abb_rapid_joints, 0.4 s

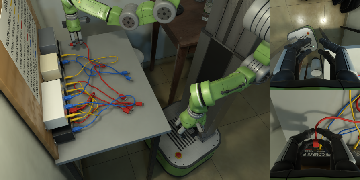R joints 45 12 42 53 133 135 6, 443 -546 81, 5 1 -100, 19 98 2, 1, tips 18 -6 146, 18 11 147, -18 16 146, -18 -12 145. L joints 1 -58 58 106 130 135 -71, 278 197 51, 0 -1 -100, 94 -35 1, 20, tips 18 18 147, 18 -18 147, -18 -18 147, -18 18 147. Torso joints 701. Base. Camera 686 432 841, -34 -53 -78, -84 54 0
T_ROB_R: MoveAbsJ [45.1,12.3,42.3,53.0,132.5,134.7,6.4], vmax, fine, tool0;
T_ROB_R: g_MoveTo 0.8;
T_ROB_R: Set_thumb [18.2,-5.7,146.5];
T_ROB_R: Set_index [18.4,11.1,146.7];
T_ROB_R: Set_middle [-18.4,16.2,145.8];
T_ROB_R: Set_ring [-18.4,-12.2,144.9];
T_ROB_L: MoveAbsJ [0.6,-58.3,58.4,106.4,130.1,134.8,-71.5], vmax, fine, tool0;
T_ROB_L: g_MoveTo 19.7;
T_ROB_L: Set_thumb [18.4,18.1,146.7];
T_ROB_L: Set_index [18.4,-17.6,146.7];
T_ROB_L: Set_middle [-18.4,-17.8,146.7];
T_ROB_L: Set_ring [-18.4,17.7,146.6];
Set_torso [700.8];
Set_base [0.0,0.0,0.0];

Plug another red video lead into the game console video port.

T_ROB_R: MoveAbsJ [45.5,25.4,27.0,46.5,141.9,118.8,17.9], vmax, fine, tool0;
T_ROB_R: g_MoveTo 0.0;
T_ROB_R: Set_thumb [18.3,36.4,110.0];
T_ROB_R: Set_index [18.4,-44.7,92.1];
T_ROB_R: Set_middle [-18.4,-37.9,97.9];
T_ROB_R: Set_ring [-18.4,39.4,97.4];
T_ROB_L: MoveAbsJ [0.6,-58.4,58.4,106.4,130.1,134.8,-71.5], vmax, fine, tool0;
T_ROB_L: g_MoveTo 19.8;
T_ROB_L: Set_thumb [18.4,17.5,146.7];
T_ROB_L: Set_index [18.4,-18.3,147.2];
T_ROB_L: Set_middle [-18.4,-17.4,147.1];
T_ROB_L: Set_ring [-18.4,18.3,147.0];
